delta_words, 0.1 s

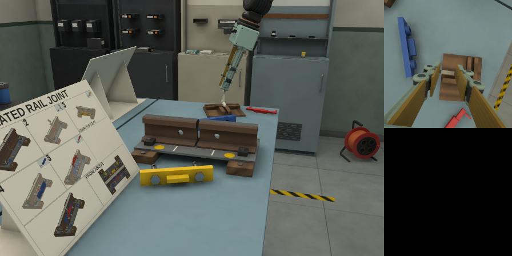R 139 321 1432, -34 94 2, -7 -5 100, 37. Camera 470, 0 34 94, 100 0 0

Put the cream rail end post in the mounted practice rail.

R left 17 up 14 near 56 tipaway 3 cw 3 close 2
